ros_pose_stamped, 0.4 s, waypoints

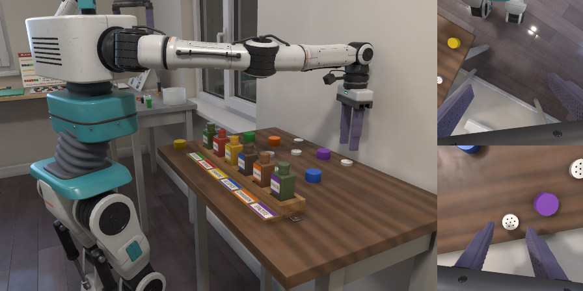R 520 -610 68, -1 0 -100, 66 75 0, 54. L 315 140 359, 0 0 -100, -30 95 0, 128. Base. Camera -468 -1007 412, 69 65 -33, 68 -73 -2
right_pose: {position: {x: 0.5198, y: -0.6098, z: 0.0683}, orientation: {x: -0.354, y: -0.935, z: 0.001, w: 0.003}}
right_gripper: {position: 0.0542}
left_pose: {position: {x: 0.3148, y: 0.1398, z: 0.3586}, orientation: {x: -0.152, y: 0.988, z: 0.000, w: 0.000}}
left_gripper: {position: 0.1280}
base: {forward: 0.0000, left: 0.0000, turn_left: 0.000}

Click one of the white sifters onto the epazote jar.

right_pose: {position: {x: 0.5211, y: -0.6105, z: 0.0213}, orientation: {x: -0.355, y: -0.935, z: 0.001, w: -0.001}}
left_pose: {position: {x: 0.3148, y: 0.1398, z: 0.3585}, orientation: {x: -0.152, y: 0.988, z: 0.000, w: 0.000}}
base: {forward: 0.0001, left: 0.0000, turn_left: 0.000}
